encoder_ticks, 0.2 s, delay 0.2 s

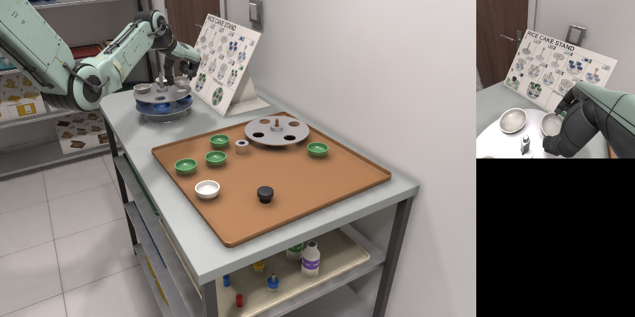R joints -25 27 79 -8 -65 42, 726 310 133, 7 33 -94, 99 -16 1, 33, tips 19 20 148, 19 90 150, 8 54 76, -13 51 67. Torso joints 760. Base. Camera -34 -709 562, 61 61 -51, 69 -72 -3
1764,2359,2947,1960,1309,2522,33,19,20,148,19,90,150,8,54,76,-13,51,67,760,0,0,2048

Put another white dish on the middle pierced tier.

1764,2356,2931,1958,1328,2525,18,20,39,145,22,72,147,8,54,76,-13,51,67,760,0,0,2048
